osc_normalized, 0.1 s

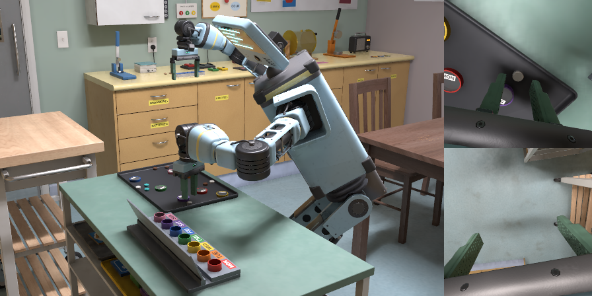R 524 -342 335, 1 0 -100, 76 65 1, 110. L 431 327 43, 1 1 -100, 54 84 1, 36. Base. Camera 223 1935 702, 6 -95 -29, -100 -6 0

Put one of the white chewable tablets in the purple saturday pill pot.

[0.000, 0.000, 0.000, 0.000, 0.000, 0.000, -1.00, -0.001, -0.001, -0.023, 0.000, 0.000, 0.000, 0.34, 0.000, 0.000, 0.000]
